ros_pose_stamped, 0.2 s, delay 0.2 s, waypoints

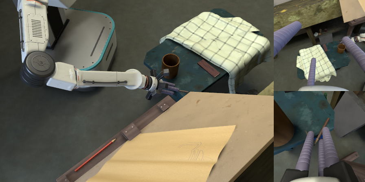R 691 -318 370, 73 35 -58, 68 -35 64, 28. L 623 81 858, 66 -68 -31, -71 -70 2, 116. Camera 723 -1061 1463, -15 53 -83, 97 25 -2
right_pose: {position: {x: 0.6914, y: -0.3179, z: 0.3699}, orientation: {x: 0.691, y: 0.559, z: 0.446, w: 0.104}}
right_gripper: {position: 0.0275}
left_pose: {position: {x: 0.6235, y: 0.0811, z: 0.8584}, orientation: {x: 0.748, y: -0.306, z: 0.540, w: 0.234}}
left_gripper: {position: 0.1160}

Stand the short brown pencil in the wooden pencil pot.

right_pose: {position: {x: 0.6917, y: -0.3179, z: 0.3702}, orientation: {x: 0.688, y: 0.559, z: 0.450, w: 0.106}}
right_gripper: {position: 0.0000}
left_pose: {position: {x: 0.6236, y: 0.0814, z: 0.8584}, orientation: {x: 0.748, y: -0.306, z: 0.540, w: 0.234}}
